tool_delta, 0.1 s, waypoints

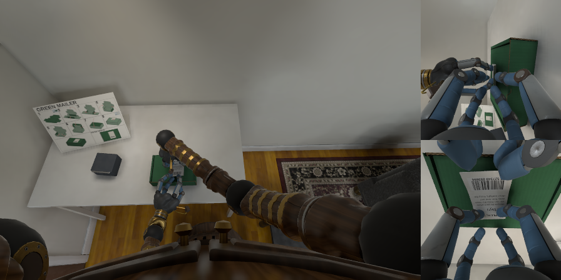R -189 1041 459, 0 99 13, -74 -9 67, 47, tips 0 -34 180, 36 -5 179, 0 32 179, -33 0 179. L -182 1021 328, 20 25 95, 71 63 -32, 35, tips 0 26 179, 29 -1 179, 0 -29 180, -17 -6 179. Base. Camera 1140, 0 88 48, 100 0 0

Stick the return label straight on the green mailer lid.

R501496508499499500507t500493503i505500502m500500500r500500500 L496513478487509499501t500501500m500500500r505506500 B500500500
